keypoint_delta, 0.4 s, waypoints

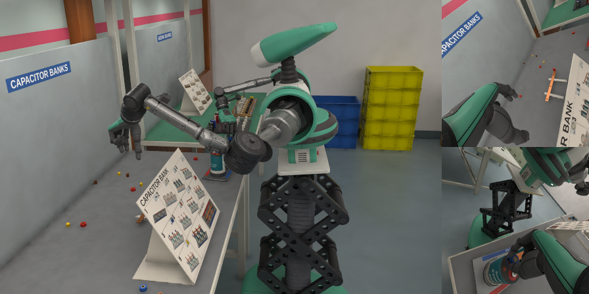R 32 646 1849, -1 100 0, 42 0 -91, 1, tips 8 34 125, 25 55 125, 6 45 70, -10 42 62, -21 41 56. L -291 439 1133, 0 100 0, 65 1 -76, 73, tips 15 -3 125, 24 -91 126, 6 -91 126, -10 -40 66, -21 -39 59. Base. Camera 784, -1 36 93, 100 3 0

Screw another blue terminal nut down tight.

R500499498495500510503500492t498494499i499509501m500500500r500500499l500500500 L499501498497500506503499499t500500500m500500500r500500500l499500499 B500500500
